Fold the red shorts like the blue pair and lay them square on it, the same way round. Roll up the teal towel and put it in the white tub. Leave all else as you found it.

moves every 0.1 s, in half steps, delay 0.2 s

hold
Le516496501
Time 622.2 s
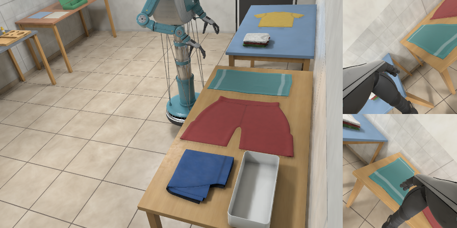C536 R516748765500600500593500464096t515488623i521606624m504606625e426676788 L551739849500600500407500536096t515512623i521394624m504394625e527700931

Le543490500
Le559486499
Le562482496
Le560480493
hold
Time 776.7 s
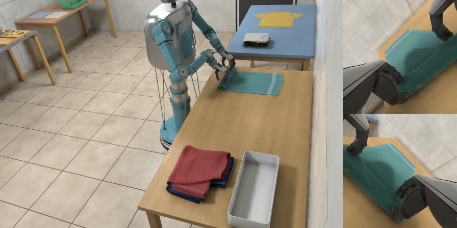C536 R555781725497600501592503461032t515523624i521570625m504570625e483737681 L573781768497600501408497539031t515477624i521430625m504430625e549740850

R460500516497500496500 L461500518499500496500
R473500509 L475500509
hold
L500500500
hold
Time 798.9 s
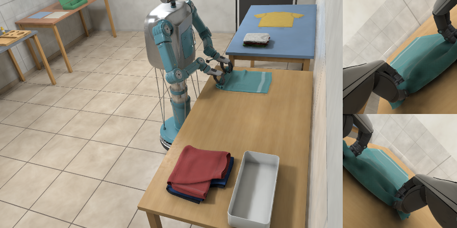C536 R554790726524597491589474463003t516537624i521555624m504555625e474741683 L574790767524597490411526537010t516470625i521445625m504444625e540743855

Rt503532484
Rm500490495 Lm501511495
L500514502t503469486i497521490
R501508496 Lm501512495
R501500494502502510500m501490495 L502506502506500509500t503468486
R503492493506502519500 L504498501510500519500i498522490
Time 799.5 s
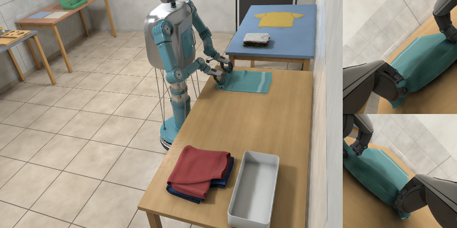C536 R554790726524597491589475463001t515539624i517555624m504554624e474741683 L574790767524597489411526537005t517466624i523446625m504445625e540743855

R503488495508500523500 L505494503510500522500m502512494
R504484497510500522500 L503488504510500522500t503468485i498523489m502512494
R500482498511500524500 L498484502511500526500t503467485m502512494
R496482501511500528500 L498484500511500528500e531486482
R496482503512500530500 L498482502512500530500i497522489
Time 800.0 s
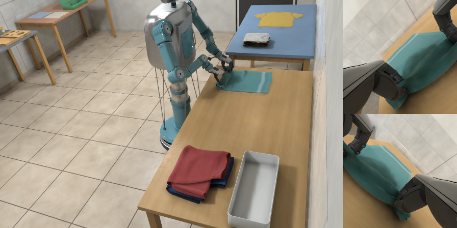C536 R554788726512599495591487462001t514538624i517555624m503554624e477739682 L574789767512599495409513539003t516465624i522447625m503446625e544742853

R496482503512500530500 L496482503514500530500t503466484m502512494
R494482503512500530500t505533484 L494482503514500530500i497522489
R494482501512500530500e532486498 L494484501512500530500
R494486501512500530500e533486500 L494486501512500530500
R494490503512500530500m502490496 L494490503512500530500
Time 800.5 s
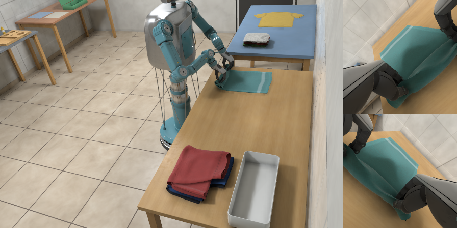C536 R552783727483598507591518462001t514538624i517554624m503553624e484736681 L572784769484598507409482538003t517466624i521449625m506448625e551739848

R494492503512500530500 L494490503512500530500
R493492503512500530500 L493492503514500530500
R493492503512500532500 L492492501514500532500
R492494501512500530500 L493494503512500530500
R498496500508500519500 L496496501508500519500
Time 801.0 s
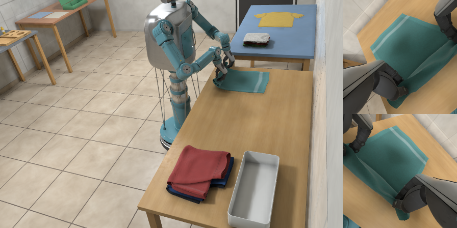C536 R549780728457589518582546466001t515537625i517553624m505553624e492734682 L569780770458589518418454535002t517466625i521449625m507449625e555737841

hold
hold
L500500502
hold
hold
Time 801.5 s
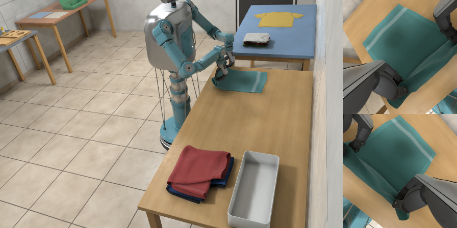C536 R548778728445580523574559469001t515537625i517553624m505552624e495733684 L568779770446581523426441531002t517466625i521449625m507449624e557736837

hold
R507502497506500511500 L507502497505500513500
R517504493511500524500 L515504493511500524500
R523504492512500530500 L519506492512500530500
R521506492512500530500 L517506493511500528500e525476461
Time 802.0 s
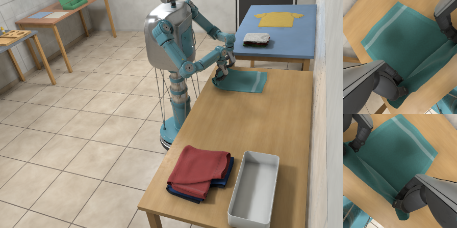C536 R548779728441577525571564470001t515537625i517553624m505552624e496733685 L569779770441577525429436530002t517466625i521450625m507449624e557735836

R523508492508500519500t504535483 L517508493508500519500e525474471
R524512489 L523512492m498510495e517480481
R526516489 L523514492e509488484
R526516489 L522516490i498521489e505490485
R526520489499500496500 L523520492497500496500t503464483
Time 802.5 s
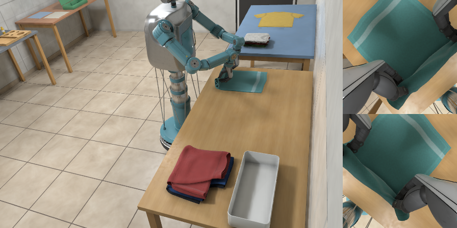C536 R554780725429563530559577476001t515537625i517553624m505552624e506729690 L574781768429564530441423525002t517466625i521450625m506449624e563730826

R524522489497500494500 L522522490497500494500
R525524491497500493500 L521522492497500493500i498522489
R523522492497500493500 L519522492497500493500
R513514495 L511514496m499511495
L504506497
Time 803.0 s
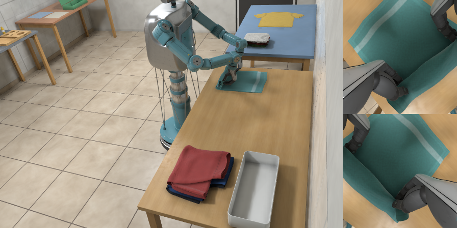C536 R561786723431567529561575474001t515537625i517553624m505552624e510727693 L579786766432567529438426526002t517466625i521450625m506449624e564728822

hold
Lt503463483i497522489
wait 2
Lt503462483i497523489m502510495
hold
R502500498496500491500t503529487i502486494m500495497 L502500500496500491500t502468486i498517491m503506496
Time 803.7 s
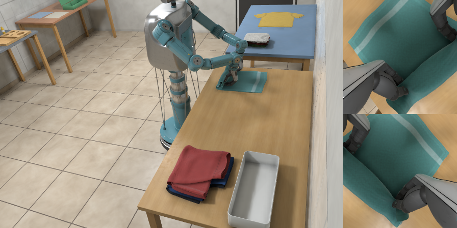C536 R562787722432568528562574474001t515537625i517553624m505552624e510727694 L580788765432568528437427527001t517467625i522450625m503451625e563728822

R504500497492500477500t501508496i503502499m499508500 L502498500492500477500t500489495i500498499m502493499
R502498500488500468500t500486500i502517502m499522502 L504498499488500468500t499511499i500481501m500477501
R502496500485500464500t500478500i502519501m499519501 L504496499485500464500t499519500i501472501m501475501
R504498499485500466500t500475500i503524501m500517500 L504496499485500466500t499521500i500475499m501479500
R504498499488500468500t500487500i502512501m500509500 L504498499488500468500t499512500i500486499
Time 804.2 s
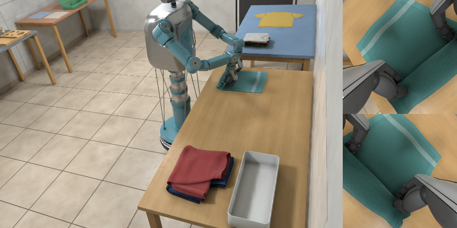C536 R563787722442578524572563470007t516537624i519558624m504560624e505729690 L581788765443578524428438531007t516466624i521445626m504443625e562731828

R506496497488500470500t500497499i501505500m500505500 L504498497488500470500t500503500i500496499m500496500
R506496497489500472500t500501500e476504482 L504498497489500474500i500499500
R506498499492500477500i500499500 L506498497490500478500t500499500i500501500
R504500499492500481500 L506498499492500479500
R506498499495500483500 L506498497493500483500
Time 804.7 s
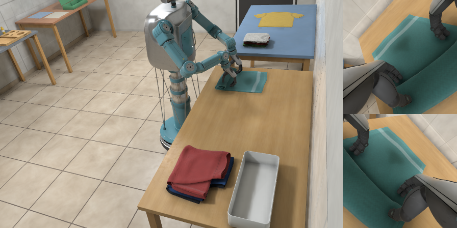C536 R565787721468594513586535464046t515516624i521577625m504577625e497732685 L583788764468594514414465537047t515484625i521422625m504422625e559734837

R506498497495500485500 L506498497493500485500
R506498497496500489500 L506498497496500489500
R506500497496500491500 L506500499496500491500
R506492499496500491500 L506492499496500491500
R500482500496500491500 L500482500496500491500
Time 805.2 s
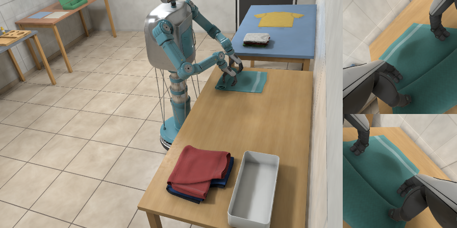C536 R567787720482598508590520462046t515516624i521577626m504577625e493734683 L585787763483598508410481538046t515484624i521423625m504422625e557735841

R496474501496500491500 L496474501496500491500
R496472501496500491500 L496472503496500491500
R485478507497500493500 L485478507497500493500e501496516
R468488514497500493500 L468488514497500494500
R455494519497500493500 L454494517497500494500
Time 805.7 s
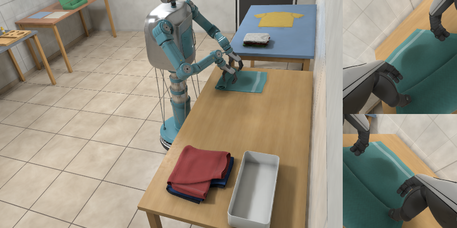C536 R568783720490599505592511462046t515516624i521577626m504577625e491734682 L586783762490599504408490539046t515484624i521423625m504422625e557735843

R452496517497502494500 L453498519499500492500
R453498519497500494500e475508495 L453498519499500492500
R453498519497500494500e475506495 L453498519497500493500
R466498515499500494500 L466498515
R485500507 L483500505
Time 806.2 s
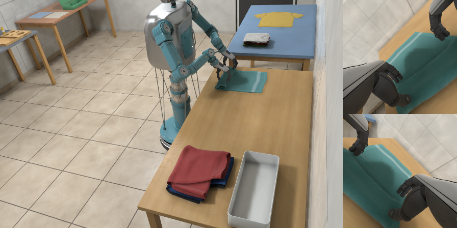C536 R557780724497600501592503461046t515516624i521577626m504577625e484736681 L576780767498600501408498539046t515484624i521423625m504422625e553737850

hold
hold
R500498500
R498502500498500500500t500497500i500504500m500504500 L500502500500500498500t500504500i500497500m500497500
R493516503497500496500t500496500m500505500 L502516500499500494500i500496500m500496500
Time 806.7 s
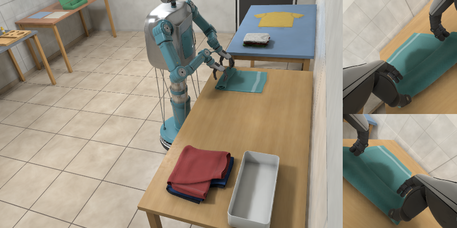C536 R553780726500600501592500461046t515516624i521577626m504577625e481737680 L571780769500600500408500539046t515484624i521423625m504422625e550738852

R489530506497500493500i500504500m500504500 L504530499497500493500t500504500i500496500
R489536504496500491500 L500536500497500493500
R494534501497500493500 L498534502497500493500
R498528500499500494500 L498528500497500494500
R500522500 L500522500
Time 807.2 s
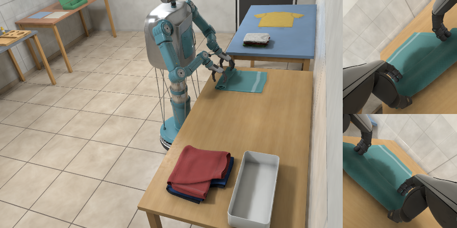C536 R552785727504600498592495461054t515513624i521581626m504582625e478738681 L572785769504600498408505539054t515488624i521419625m504419625e548739853

R500520500 L500518500500500498500
R500518500 L500518500e502500500
R500512500498500500500
hold
R500508500500500502500 Lm501498501
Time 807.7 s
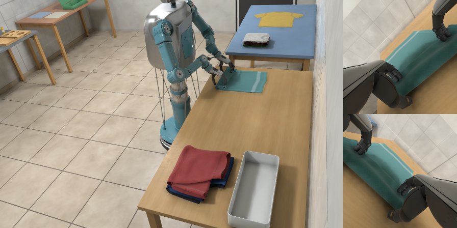C536 R552790727507600497592492461054t515512624i521581625m504582625e476740683 L572790769508600496408509539054t515488624i521419625m504419625e546740854

hold
R500506498 Li500498501
Ri500501500m500501501
Lm500497501
Li500497500
hold
Rt500501500m500500501 Lt500499500i500499500m500498501
Rt500505500i500495500m500495500 L502510500t500495500i500504500m500504501
R504506497500500502500 L504510499500500502500i500505500
R506508497500500500500t500505500i500495500m500495500 L506510499t500495500i500505500m500505500
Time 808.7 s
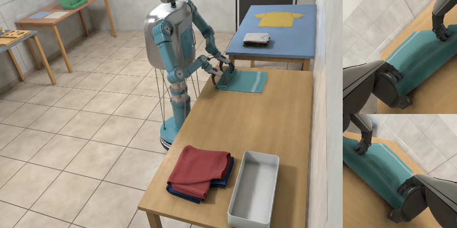C536 R552790727508600497592491461054t515512624i521581625m504582625e476740683 L572790769509600496408510539054t515488624i521419626m504419625e546740854

R506508497t500504500i500495500m500495500 L504510499500500502500t500496500i500505500m500505500
R504508497500500500500t500504500i500495500m500496500 L504510499t500496500i500505500m500505500
R504506497i500495500m500496500 L504510499502500500500t500496500i500505500
R504508497500500500500t500504500i500495500m500496500 L504510499t500496500i500505500m500504501
R504508497498500500500m500496501 L504510499500500500500t500496500i500505500m500504501
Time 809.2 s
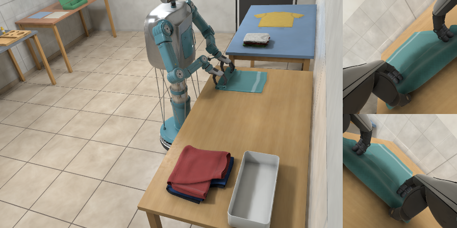C536 R553790726510599496592489461041t516519624i521575625m504575625e476740683 L573790768510599495408511539041t515482624i521426625m504425625e547740853

R504508497498500500500t499504500i500496500m500496501 L504510499500500500500t500496500i500505500m500504501
R504506497500500498500t499504500i500496500m500496501 L504510499500500500500t500495500i500505500m500504501
R506506497500500498500t500504500i500496500m500495500 L504510499500500498500t500495500i500505500m500504500
R506508497498500498500t500505500i500496500m500495500e504498497 L504510499500500498500t500495500i500505500m500504500
R506508497497500496500t500505500i500496500m500495500e504498497 L504512499499500496500t500494500i500505500m500504500
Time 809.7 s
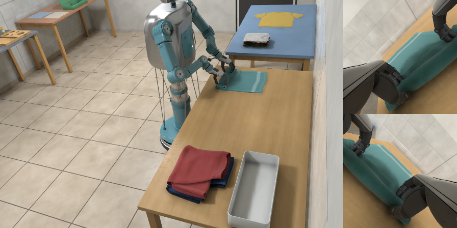C536 R554790726513599495591486462032t515522624i521569625m504569625e476740683 L575790767513599494409514539029t515477625i521432625m504432625e546740853

R504508497497500494500t500505500i500496500m500496500 L504510499499500496500t500494500i500505500m500504501
R504508497497500493500t500506500i500496501m500496501 L504510499497500494500t500498499i500505500m500503501
R504508497497500493500i500496500m500496500 L504512499497500493500i500506500m500504501
R504508497496500489500t500504499i500495500m500496500 L504512501496500489500i500506500m500505500
R504508497495500487500t500502499i500494500m500495500 L504512501495500487500i500506499m500505500
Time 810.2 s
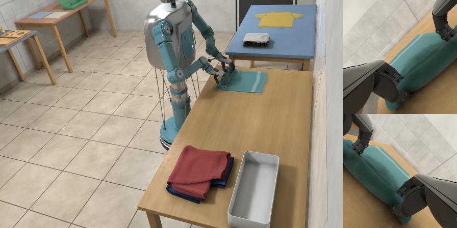C536 R556790725518598492590480462022t515526625i521563625m504563625e476740683 L576790766519598492410520538022t516475625i521438626m504438625e546741853

R504508497496500489500m500495500 L504512501496500489500t500497499i500507499m500505500
R504508497497500494500i500494500m500495500 Li500507499m501505500
Ri500492499m500494499 Lm501506500
Ri500492499m500494499 Lt500497500i500503499m500501499
Ri500497499m500496500 Lt500483497i499511496m500505497
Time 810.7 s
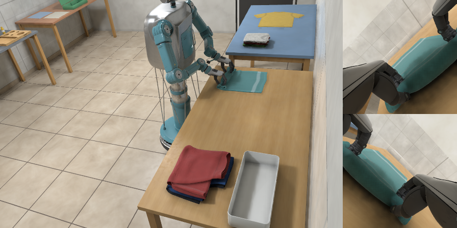C536 R557790725528595489588470463019t515524625i521558626m504559626e474741684 L577790766528595487412530537021t515478625i521443626m504442626e543741855

Rt501518496i499488495m501494497 Lt502470492i499518492m500509495
Rt502531490i498480491m501490495 Lt503463487i498523488m501512494
Rt503539485i498475488m501487493 Lt502468487i498521489m501512495
Li496520490
Rt502533486 Lt502469488i497521490m501511496
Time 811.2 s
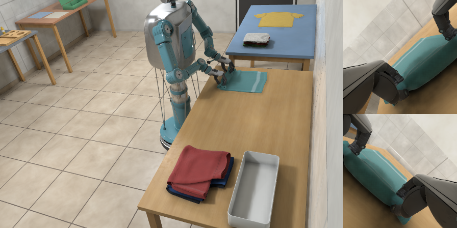C536 R557790725528595489588470463015t516526625i521554626m504556626e474741684 L577790766528595487412531537009t517471624i522449625m504445624e543742854

Rt503533486i497477489m501488494 Lt502469487i498522489
R498508498501500504500t503533486i498476488 L502510502503500504500t502468487i497523489m500512495
R500502498505500513500i497475488m501487494 L502504502506498511500t502467487i497524489m499512495
R502494498508502521500t503534485i497475488m500487494 L505496503510498521500
R502490498509502525500 L503492504511500524500t503465486i497524488m502512495
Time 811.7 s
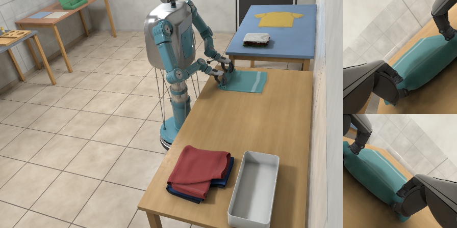C536 R557790724528595489588470463008t517531624i521553626m505554625e474741684 L577790766528595487412531537007t516470624i521449625m505448624e543742854

R500486500509500527500i497475488m499488494 L500488502511500526500t503463484i497523487m503511495
R496482501511500528500t503536485m499488494e528484489 L496484503511500528500t503462484m503511495e530484486
R494482501514500530500 L494482503514500530500m502512494
R494484501512500532500t503537484i497476487m500488494 L494482503514500530500
R493482503512500532500i497475487m501488494 L492484501512500532500
